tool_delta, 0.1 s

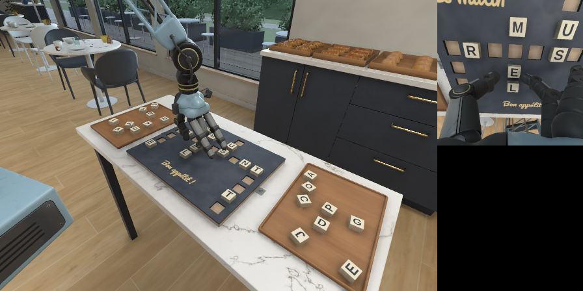R -86 425 632, 1 100 0, 75 0 -66, 40, tips 0 -33 176, 30 120 161, 0 30 178, -30 120 161. Camera 485, 1 58 81, 100 -1 0

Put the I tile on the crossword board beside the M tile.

R491463488500500497499t500501500i500504497m500499500r500504496
